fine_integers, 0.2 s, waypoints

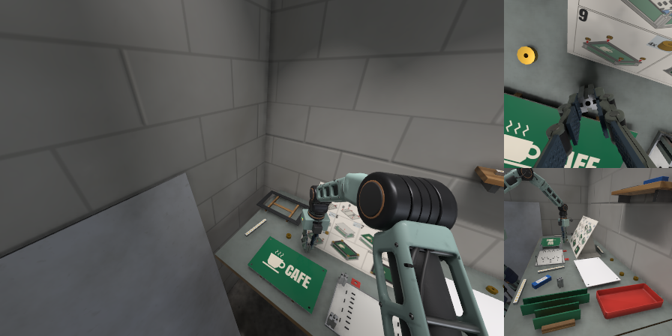R 538 281 57, 0 0 -100, 55 -84 0, 21. Base. Head 37 29. Camera -7 190 721, 70 52 -49, 60 -80 0
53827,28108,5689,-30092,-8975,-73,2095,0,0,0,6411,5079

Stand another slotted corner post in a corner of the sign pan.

53458,25389,8192,-30268,-8366,-61,50,-7,6,3,6411,5078
